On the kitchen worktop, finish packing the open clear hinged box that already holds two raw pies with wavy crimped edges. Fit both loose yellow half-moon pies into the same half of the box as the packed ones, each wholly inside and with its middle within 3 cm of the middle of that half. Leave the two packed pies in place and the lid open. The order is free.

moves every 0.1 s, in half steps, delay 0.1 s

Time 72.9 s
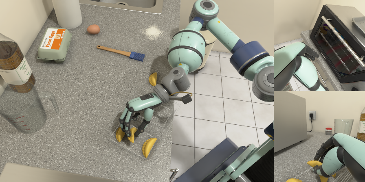C555 R504666326475575439406466497013t515532625i523559625m506561625r490540564e571632432 L559623215452558566554461574096t515512623i521394624m504394625r487393622e657643186

R500518500
R501510502
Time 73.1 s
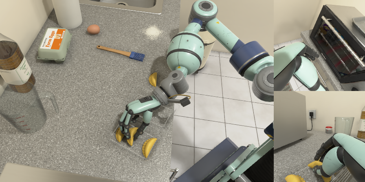C555 R504668326475575439406466497013t515532625i523559625m506561625r490540564e571632432 L559623215452558566554461574096t515512623i521394624m504394625r487393622e657643186

R503504500r500500501
R503498500t500499500i500502501m500501500
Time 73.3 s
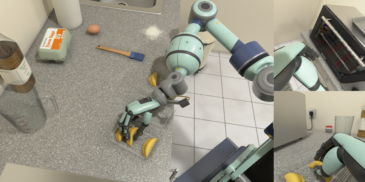C555 R504670326475575439406466497013t515532625i523559625m506561625r490540564e571633432 L559623215452558566554461574096t515512623i521394624m504394625r487393622e657643186

R503496498t500497500i500505501m500503500r500500501
Rt500495500i500507500m500505500r500500501
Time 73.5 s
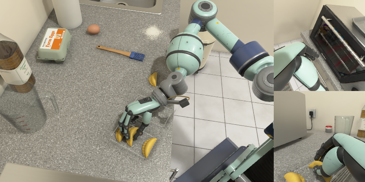C555 R504670326475575439406466497014t515532625i523559625m506562625r490540565e571633432 L559623215452558566554461574096t515512623i521394624m504394625r487393622e657643186

hold
R503498500
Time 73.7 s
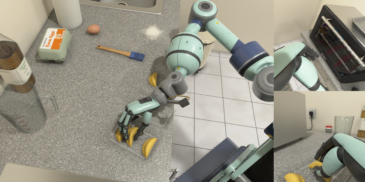C555 R504669326475575439406466497022t515529625i523565625m506565625r490540566e571633432 L559623215452558566554461574096t515512623i521394624m504394625r487393622e657643186

hold
hold
